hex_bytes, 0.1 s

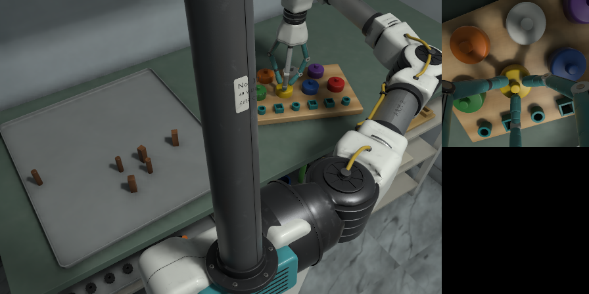R 186 777 961, -1 100 -4, 76 -2 -65, 22, tips 0 -17 199, 15 9 199, -15 9 200. Base. Camera 836, 0 74 67, 100 0 0

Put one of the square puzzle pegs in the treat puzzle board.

7DB7ED7A7800800800DAD8007DA80082681F8017D980B801800800800
